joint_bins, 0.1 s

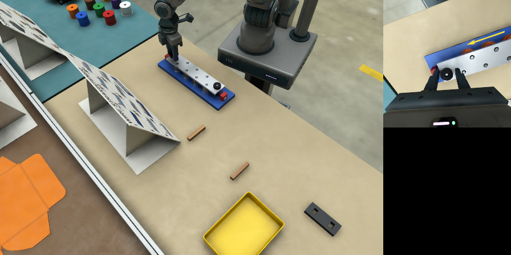R joints -5 25 -57 129 33 42 132, 329 -253 67, 1 2 -100, 46 89 2, 40. Torso joints 505. Base. Camera 1035 323 883, -45 -32 -83, -53 85 -4

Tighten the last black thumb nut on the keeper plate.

137 124 139 128 120 126 91 92 128 128 128 128
